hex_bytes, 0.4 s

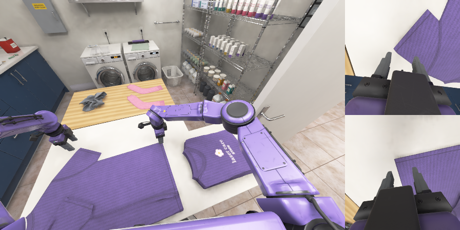R -77 604 377, 1 100 0, 30 0 -95, 50. L -583 605 335, 0 100 0, 30 0 -95, 55. Base. Camera 1526, 0 73 68, 100 0 0

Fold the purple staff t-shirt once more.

7DA7CE9CF7FC8027F37D27D88139CA7FD8017F3691800800800
